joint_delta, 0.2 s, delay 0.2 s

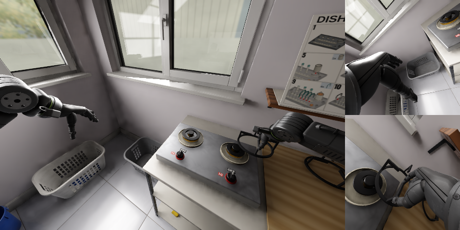R joints 93 58 -93 105 58 -73 66, 578 -281 968, 0 0 -100, 97 -25 0, 26, tips 14 14 104, 12 69 105, 5 38 53, -9 36 47, -19 35 43. L joints -67 79 96 124 88 -82 23, 387 416 1086, 0 0 -100, -100 0 0, 81, tips 13 10 103, 18 -89 104, 3 -90 105, -11 -90 102, -24 -88 86. Torso joints 679. Base. Camera 141 18 1368, 80 19 -56, 23 -97 0

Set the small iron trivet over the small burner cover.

R497506500496500509494485t504541483i508451478m500500500r500500500l500500500 L500509502505497496512500 B478579500
